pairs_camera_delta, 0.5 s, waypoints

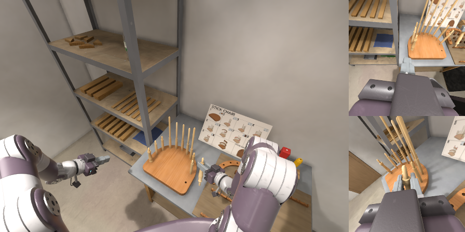R 149 264 855, -53 -29 79, 84 -13 52, 21. L -341 217 788, 53 -1 85, 75 48 -46, 0. Base. Camera 1773, 0 -73 -69

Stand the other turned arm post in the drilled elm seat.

R: position x=-52 y=+22 z=-18 rotation rx=+21.9 ry=-15.1 rz=-11.9 grip=-21 | L: position x=+0 y=+0 z=+0 grip=+1 | base forward=+0 left=+0 turn_left=+0.0
